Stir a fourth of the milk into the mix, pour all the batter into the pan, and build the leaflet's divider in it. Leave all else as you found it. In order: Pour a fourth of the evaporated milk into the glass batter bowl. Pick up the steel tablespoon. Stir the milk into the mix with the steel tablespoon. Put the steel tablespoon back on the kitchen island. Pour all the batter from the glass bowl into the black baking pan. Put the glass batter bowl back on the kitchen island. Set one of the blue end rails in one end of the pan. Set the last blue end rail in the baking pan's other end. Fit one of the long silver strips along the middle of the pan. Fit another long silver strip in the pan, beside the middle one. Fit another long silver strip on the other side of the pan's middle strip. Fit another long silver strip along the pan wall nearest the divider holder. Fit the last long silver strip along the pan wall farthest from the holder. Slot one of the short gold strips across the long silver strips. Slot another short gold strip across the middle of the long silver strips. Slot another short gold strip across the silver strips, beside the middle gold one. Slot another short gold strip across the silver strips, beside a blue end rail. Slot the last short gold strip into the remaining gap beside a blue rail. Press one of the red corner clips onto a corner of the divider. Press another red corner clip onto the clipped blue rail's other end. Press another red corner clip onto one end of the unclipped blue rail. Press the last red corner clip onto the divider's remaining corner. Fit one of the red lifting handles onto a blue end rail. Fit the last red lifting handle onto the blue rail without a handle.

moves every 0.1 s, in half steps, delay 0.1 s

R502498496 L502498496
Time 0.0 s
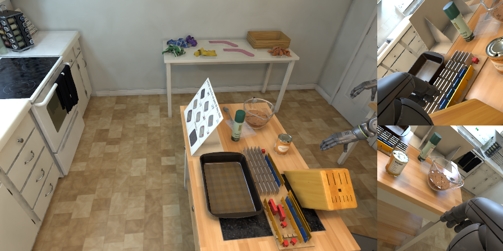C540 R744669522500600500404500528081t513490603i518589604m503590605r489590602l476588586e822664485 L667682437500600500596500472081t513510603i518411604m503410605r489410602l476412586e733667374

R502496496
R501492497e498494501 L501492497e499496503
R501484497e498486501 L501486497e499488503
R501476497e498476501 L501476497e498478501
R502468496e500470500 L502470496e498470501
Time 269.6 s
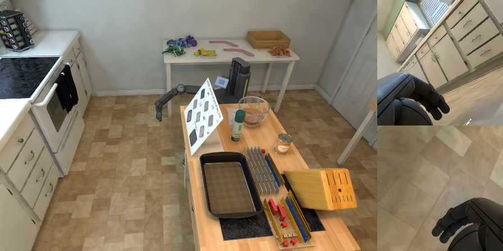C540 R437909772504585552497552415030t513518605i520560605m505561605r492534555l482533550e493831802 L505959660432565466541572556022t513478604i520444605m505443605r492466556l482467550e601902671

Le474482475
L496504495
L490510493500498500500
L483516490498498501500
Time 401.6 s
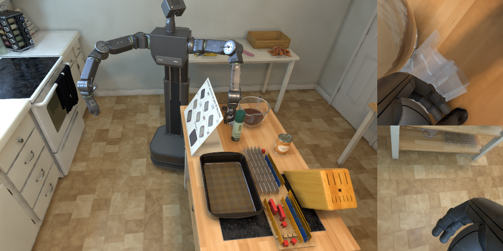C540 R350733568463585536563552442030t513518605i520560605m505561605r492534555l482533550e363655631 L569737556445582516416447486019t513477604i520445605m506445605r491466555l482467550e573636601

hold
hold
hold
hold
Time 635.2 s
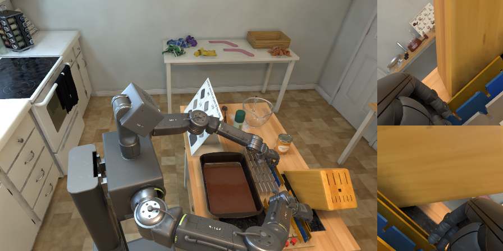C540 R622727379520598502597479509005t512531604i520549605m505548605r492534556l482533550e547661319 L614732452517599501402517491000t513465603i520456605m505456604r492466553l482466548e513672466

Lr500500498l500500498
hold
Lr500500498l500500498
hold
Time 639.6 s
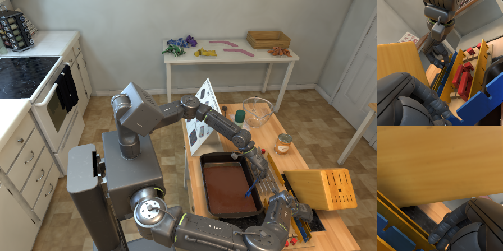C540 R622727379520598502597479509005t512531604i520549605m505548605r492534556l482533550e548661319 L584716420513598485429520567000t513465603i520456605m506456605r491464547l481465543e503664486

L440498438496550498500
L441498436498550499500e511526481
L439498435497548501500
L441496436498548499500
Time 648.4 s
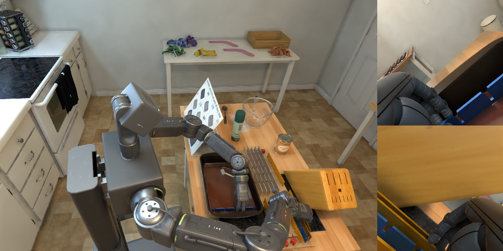C540 R622727379520598502597479509005t512531604i520549605m505548605r492534556l482533550e548661319 L560733393500597477493522597003t513468603i520452605m504453604r491464547l481465543e506685474

L497458501t501489496i499506497m500505497r500501503l501501503
L501424507502496501500t501488496i498507498m500506498r500500498l500500498e508454512
L507400514502490501500t501490496i499505498m500505498l500500498e506436520
L518408532500478500500t501493497m500503499r500500498l500500498
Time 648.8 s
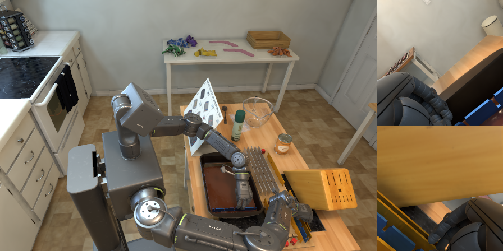C540 R622727379520598502597479509005t512531604i520549605m505548605r492534556l482533550e548661319 L560727393500597478492522597000t513463601i519456604m505456603r491466552l482467547e506681476

L529434548500466500500t499508503i501496501m500494502r500500505l500500504
L537460563500458500500m500494502
R497498501 L541474569500454500500
L542482567500454500500
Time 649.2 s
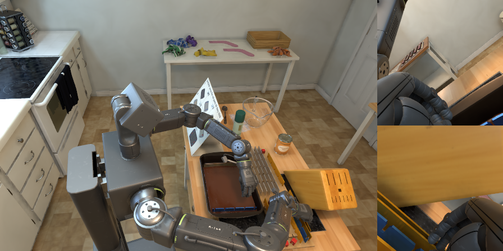C540 R622727379520598502597479509005t512531604i520549605m505548605r492534556l482533550e548661319 L565714400504598479476521595001t513466603i520453605m505453604r492466554l482467549e505672482

L542484567500454500500
L541484565503452499500e484462526
L542482567503452499500e486460522
L541484565501452498500e490456517
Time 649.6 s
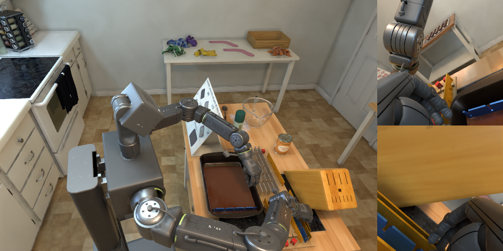C540 R622727379520598502597479509005t512531604i520549605m505548605r492534556l482533550e547661319 L573711412509598481450521584006t512470604i520452605m505451605r492466556l482467550e502667488

L542484567501454498500e490460513
L542484567501454498500e495462506
L542484567503454499500e497466503
L543484565502452501500e498470499
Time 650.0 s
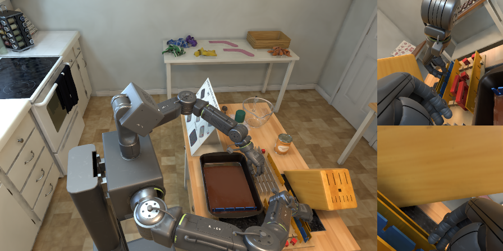C540 R622727379520598502597479509005t512531604i520549605m505548605r492534556l482533550e547661319 L581709423514598484429521567006t512470604i520452605m505451605r492466556l482467550e500659490

L541484565502452501500
L543482565501452498500
L543484565503452499500
L543482565503452499500
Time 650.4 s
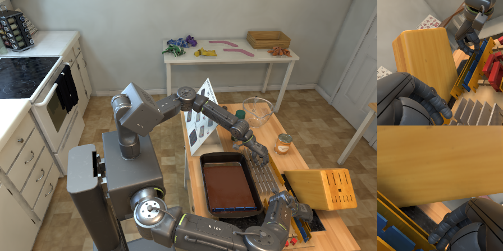C540 R622727379520598502597479509005t512531604i520549605m505548605r492534556l482533550e547661319 L589706435517598489413520545006t512470604i520452605m505451605r492466556l482467550e499655491

L541484565503452499500
L543484565503452499500
L544484564503452499500
L544484564503452499500
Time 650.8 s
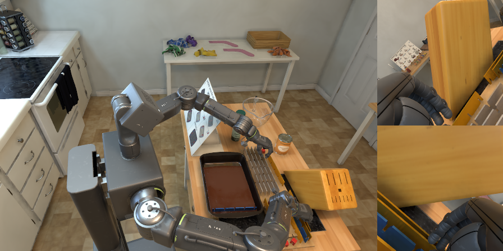C540 R622727379520598502597479509005t512531604i520549605m505548605r492534556l482533550e547661319 L597704446520598496404520518006t512470604i520452605m505451605r492466556l482467550e500652489

L541484560503456499500
L527490543501468498500e518496475
L512494523
hold
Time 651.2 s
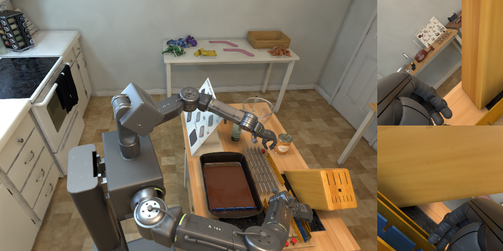C540 R622727379520598502597479509005t512531604i520549605m505548605r492534556l482533550e547661319 L604701457520598501402520494006t512470604i520452605m505451605r492466556l482467550e503652485

hold
hold
hold
hold
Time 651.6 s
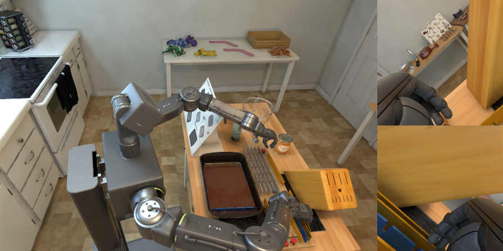C540 R622727379520598502597479509005t512531604i520549605m505548605r492534556l482533550e547661319 L605701458521598502403521491006t512470604i520452605m505451605r492466556l482467550e503651484

L496500498
hold
hold
L496500500
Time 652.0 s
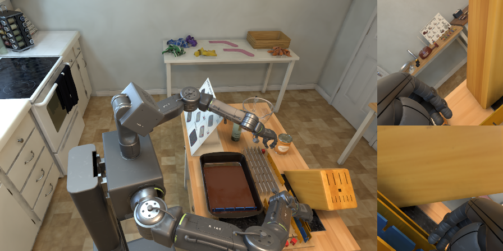C540 R622727379520598502597479509005t512531604i520549605m505548605r492534556l482533550e547661319 L605701457521598502403521491006t512470604i520452605m505451605r492466556l482467550e504651484

hold
hold
hold
R494504499
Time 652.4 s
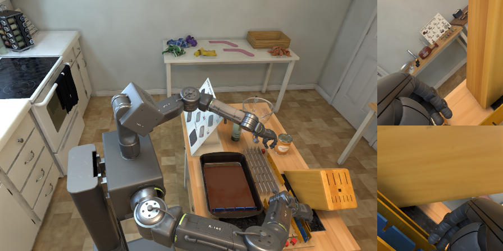C540 R622727379520598502597479509005t512531604i520549605m505548605r492534556l482533550e547661319 L605701457521598502403521491006t512470604i520452605m505451605r492466556l482467550e503651484

R491512500498500499500
R494518499
R496518500
R496514500
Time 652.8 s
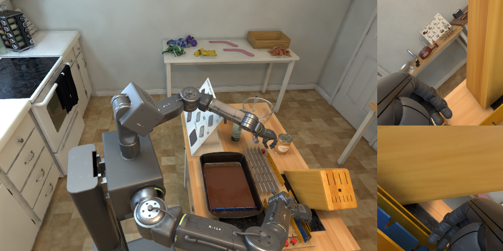C540 R621729379521598502597479509005t512531604i520549605m505548605r492534556l482533550e548662319 L605701457521598502403521491006t512470604i520452605m505451605r492466556l482467550e503651484

R494510499
hold
hold
hold
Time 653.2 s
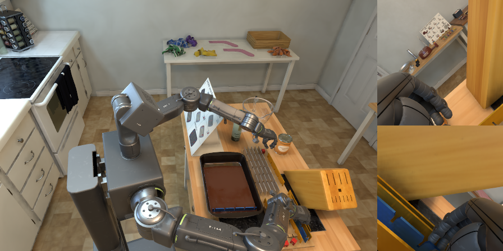C540 R621731379521598501597479509005t512531604i520549605m505548605r492534556l482533550e548663319 L605701457521598502403521491006t512470604i520452605m505451605r492466556l482467550e503651484

hold
Rt500502500i500497500m500498500
Rt500504500i500495500m500495500
R497498501t500504500i500494500
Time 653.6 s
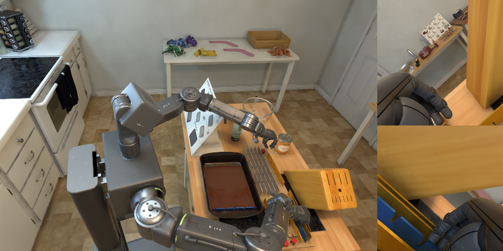C540 R621732379521598501597479509005t512531604i520548606m505548605r492534556l482533550e548663319 L605701457521598502403521491006t512470604i520452605m505451605r492466556l482467550e503651484

Rt500504500i500495500m500495500
Rt502513495i498493497m499494497r500500499l501500499
Rt504528485i496486493m499488492r500500497l501500498
Rt507539472i494480487m498482486
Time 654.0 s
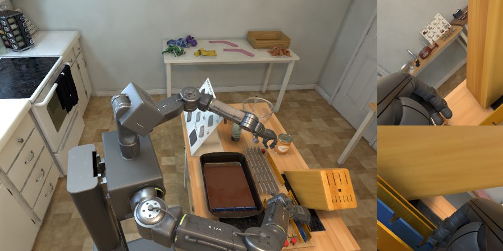C540 R621731379521598501597479509000t512532605i520544606m505545606r492534555l482533550e548663319 L605701457521598502403521491006t512470604i520452605m505451605r492466556l482467550e503651484

Ri495482489m500483488l500500498
Rt508540472i494481488m501482488r500500498l500500498
Rt507538475i494479488r500500498
Rt506536475i494477487m499480487r500500498l501500498
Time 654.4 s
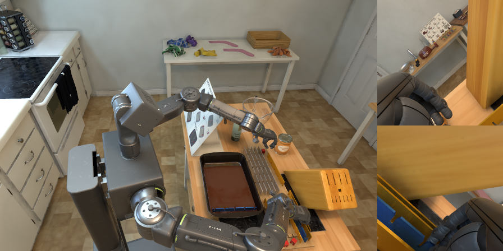C540 R621732379521598501597479509000t513536603i520544606m505545605r492534553l482533548e548663319 L605701457521598502403521491006t512470604i520452605m505451605r492466556l482467550e504651484

hold
Rr500500498l500500498
R497494501
R497484501
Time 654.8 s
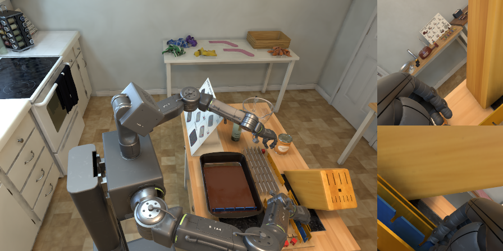C540 R621732379521598501597479509000t512536603i520544606m505545605r492533551l483533546e548663319 L605701457521598502403521491006t512470604i520452605m505451605r492466556l482467550e503651484

R497468501r500501498l500501498
R496444498
R494428504500498500500e498464495
R487420514500494500500e496458494
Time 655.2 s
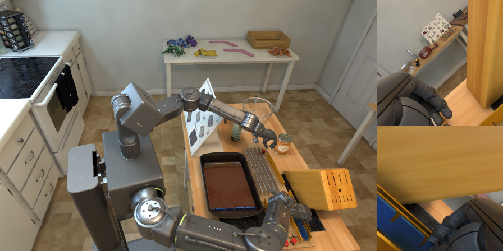C540 R621727379521598501597479509000t512536603i520544606m505545605r492534548l482534544e547661318 L605701457521598502403521491006t512470604i520452605m505451605r492466556l482467550e503651484

R473432532500484500500i494477487r499501499l500501499e497466497
R454458554500472500500e499476502
R439480571500462500500
R433494582502456501500
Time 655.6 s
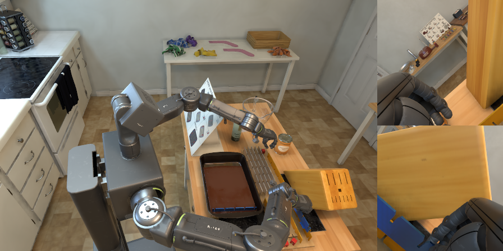C540 R617716383521598503596479517000t512536603i520544606m505545605r491535547l482535543e546655316 L605701457521598502403521491006t512470604i520452605m505451605r492466556l482467550e503651484

R429498584502454501500
R428498586502454501500
R428498586500454500500e507492527
R428500586500452500500
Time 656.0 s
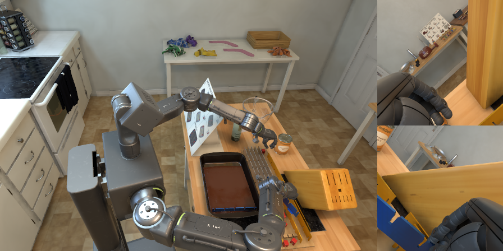C540 R606715398519598509589479541000t512536603i520544606m505545605r491535547l482535542e547654318 L605701457521598502403521491006t512470604i520452605m505451605r492466556l482467550e504651484

R428500586500452500500
R428498586502454501500
R430498587502454501500e510494546
R428498586502454501500e509488552
